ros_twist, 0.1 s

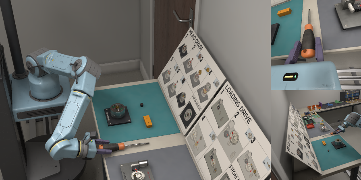R 271 -588 820, 94 -1 -33, -1 -100 -1, 43. Base. Camera 118 -1781 2006, 17 78 -60, 97 -23 -2

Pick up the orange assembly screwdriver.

twist: {linear: {x: 0.020, y: -0.003, z: 0.000}, angular: {x: -0.06, y: -0.76, z: -0.01}}
gripper: {position: 0.043}
cmd_vel: {linear: {x: 0.000, y: 0.000}, angular: {z: 0.00}}
